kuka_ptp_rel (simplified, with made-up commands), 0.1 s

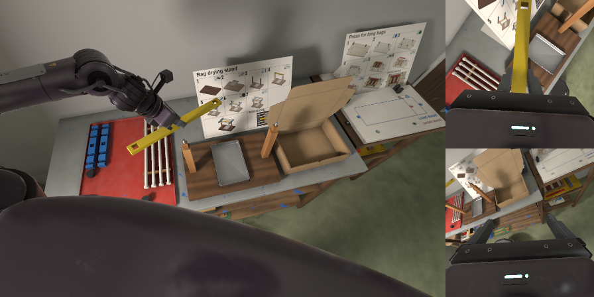R joints 71 132 -88 110 -34 44 -105, 319 -524 405, 64 42 -64, 33 -91 -26, 110. L joints 68 83 -83 122 -51 -12 -87, 456 273 285, 39 -25 -89, -50 -87 2, 29. Torso joints 911. Base. Head 17 60. Camera 116 19 805, 47 15 -87, 30 -96 0

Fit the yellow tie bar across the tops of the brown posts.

L: PTP_REL {A1 0.56, A2 -3.45, A3 0.97, A4 -0.29, A5 -1.29, A6 0.87, A7 -1.37}
L: GRIP(0.0)
